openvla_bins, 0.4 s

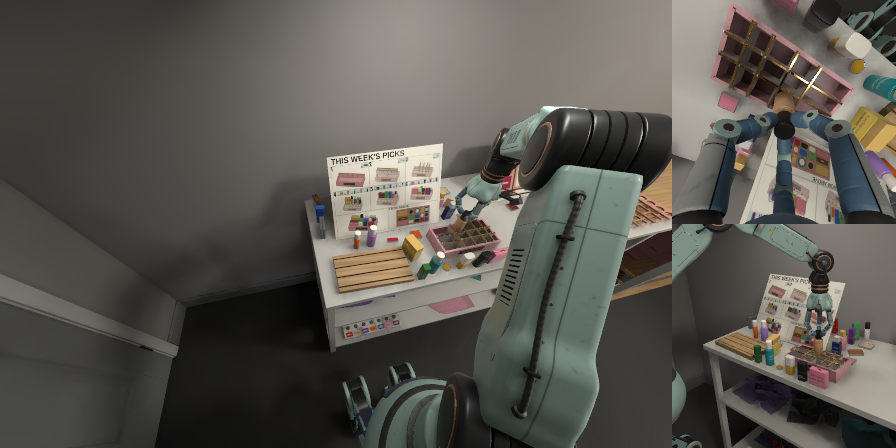R 447 -36 760, 0 65 76, -97 17 -15, 19, tips 0 -16 146, 15 9 147, -17 10 146. Base. Camera 693, 0 -64 -77

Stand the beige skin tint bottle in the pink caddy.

128 141 145 128 128 128 8 128 128 128 128 128 128 128 128 128 128 128 128
